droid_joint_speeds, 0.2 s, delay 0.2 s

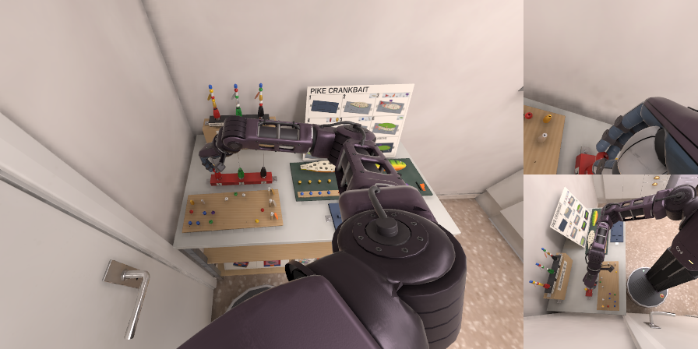R joints 54 50 -65 109 52 -61 27, 509 -128 181, 0 0 -100, 86 51 0, 6, tips 13 29 105, 20 48 106, 6 48 106, -8 34 52, -18 33 47. Torso joints 807. Base. Head -34 54. Camera 111 -44 669, 49 -33 -81, -56 -83 0

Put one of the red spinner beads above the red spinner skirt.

[0.11, -0.17, 0.04, -0.53, 0.22, 0.10, -0.37, 1.00, 0.000, 0.000, 0.000, 0.000, 0.000, 0.000, 0.000, 0.000, 0.000, 0.000, 0.000, 0.000, 0.000, 0.000, 0.000, 0.001, 0.000, 0.000, 0.00, 0.00, 0.00]
